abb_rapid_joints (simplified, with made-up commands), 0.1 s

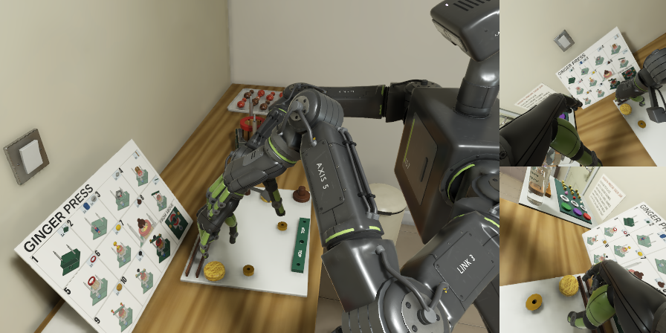R joints 85 15 -97 83 66 -48 34, 538 66 76, -1 0 -100, 72 70 0, 43, tips 15 7 124, 15 86 125, 6 44 74, -10 40 66, -21 39 60. L joints 91 51 -58 121 72 -103 62, 449 198 307, 0 0 -100, -100 0 0, 96, tips 15 12 123, 21 -106 124, 4 -106 125, -13 -107 122, -28 -104 102. Torso joints 432. Base. Camera 385 726 736, 9 -84 -54, -99 -11 -1
T_ROB_R: MoveAbsJ [84.8,15.0,-97.1,83.5,66.5,-48.3,33.8], v10, fine, tool0;
T_ROB_R: g_MoveTo 42.7;
T_ROB_R: Set_thumb [15.4,7.4,124.5];
T_ROB_R: Set_index [15.2,86.2,125.2];
T_ROB_R: Set_middle [5.8,43.9,74.2];
T_ROB_R: Set_ring [-9.9,40.0,66.1];
T_ROB_R: Set_little [-21.0,38.7,59.5];
T_ROB_L: MoveAbsJ [91.0,50.8,-58.4,120.5,71.9,-102.7,61.6], v10, fine, tool0;
T_ROB_L: g_MoveTo 96.0;
T_ROB_L: Set_thumb [15.0,12.0,123.1];
T_ROB_L: Set_index [21.1,-105.6,124.2];
T_ROB_L: Set_middle [4.0,-106.2,125.3];
T_ROB_L: Set_ring [-12.6,-106.9,121.5];
T_ROB_L: Set_little [-28.2,-104.4,102.2];
Set_torso [432.3];
Set_base [0.0,0.0,0.0];

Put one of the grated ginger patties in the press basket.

T_ROB_R: MoveAbsJ [82.9,10.1,-96.9,76.9,66.7,-46.5,30.6], v300, fine, tool0;
T_ROB_R: g_MoveTo 42.9;
T_ROB_R: Set_thumb [15.5,7.3,124.5];
T_ROB_R: Set_middle [5.7,43.9,74.1];
T_ROB_R: Set_ring [-9.5,40.1,66.4];
T_ROB_R: Set_little [-20.7,38.6,59.5];
T_ROB_L: MoveAbsJ [91.0,50.7,-58.5,120.6,71.9,-102.7,61.7], v10, fine, tool0;
